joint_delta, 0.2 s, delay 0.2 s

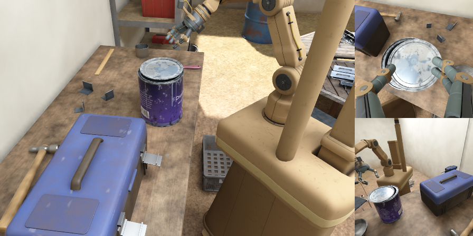R joints -1 22 84 31 77 -17, 438 174 291, 24 73 -64, 93 -36 -7, 56, tips 0 -36 122, 10 34 123, -10 34 123. Torso joints 503. Camera -313 736 690, 62 -48 -62, -61 -79 1

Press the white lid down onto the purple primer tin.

R470574513562415468501t500500500i500500500m500500500
